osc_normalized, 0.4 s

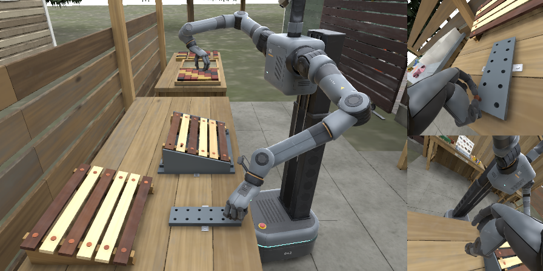R 418 -420 291, 0 1 -100, -77 64 1, 43, tips 17 17 124, 26 77 125, 6 76 125, -15 77 121. L 470 578 19, 0 0 -100, -81 -58 0, 2, tips 17 -32 107, 25 -56 108, 6 -44 69, -13 -41 62. Base. Camera 692 1239 702, -15 -87 -47, -99 17 -1

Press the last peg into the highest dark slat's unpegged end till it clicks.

[0.000, 0.000, 0.000, 0.000, 0.000, 0.000, 0.11, 0.000, 0.000, 0.000, 0.000, 0.000, 0.000, 0.000, 0.000, 0.000, 0.000, 0.000, 0.000, 0.006, 0.011, 0.003, 0.000, 0.000, 0.000, 1.00, 0.000, 0.000, 0.000, 0.000, 0.000, 0.000, 0.000, 0.000, -0.011, 0.000, -0.006, -0.004, 0.000, 0.000, 0.000]
